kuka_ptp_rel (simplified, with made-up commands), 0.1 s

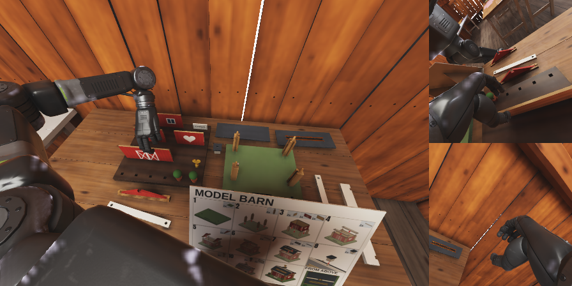R joints 76 93 -35 122 -93 61 -155, 408 -370 1291, 49 9 -86, 85 15 50, 40, tips 15 20 124, 21 74 125, 4 74 125, -12 75 122, -27 77 109. L joints 84 70 -96 94 116 -102 -130, 321 388 948, 0 -1 -100, 90 44 0, 43, tips 15 -18 124, 24 -76 125, 6 -75 125, -10 -40 66, -21 -39 59. Torso joints 340. Base. Head 22 51. Camera 66 29 1425, 57 24 -79, 38 -93 0

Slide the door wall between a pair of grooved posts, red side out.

R: PTP_REL {A1 -0.09, A2 0.12, A3 -0.12, A4 0.07, A5 -0.03, A6 -0.22, A7 0.02}
L: PTP_REL {A1 0.82, A2 0.29, A3 -2.11, A4 -0.96, A5 -1.27, A6 -0.16, A7 -3.98}
